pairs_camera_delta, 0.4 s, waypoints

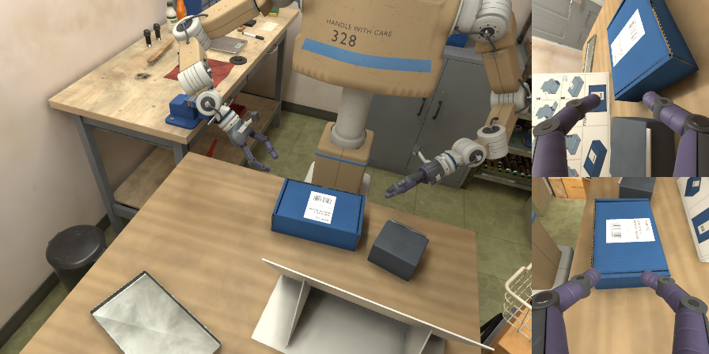R 11 -46 1102, 70 67 23, -36 62 -70, 44, tips 0 -30 146, 0 30 147. L 349 42 1069, -88 47 7, 21 27 94, 47, tips 0 33 146, 0 -30 146. Base. Camera 887, 4 -73 -68

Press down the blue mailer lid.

R: position x=-26 y=-29 z=+10 rotation rx=+0.2 ry=+0.1 rz=-0.5 grip=+1 thumb thumb_x=+0 thumb_y=+0 thumb_z=+0 index index_x=+0 index_y=+0 index_z=+0 | L: position x=+22 y=+0 z=-10 rotation rx=-4.9 ry=-0.3 rz=+4.2 grip=-2 thumb thumb_x=+0 thumb_y=-2 thumb_z=+0 index index_x=+0 index_y=+0 index_z=+0 | base forward=+0 left=+0 turn_left=+0.0
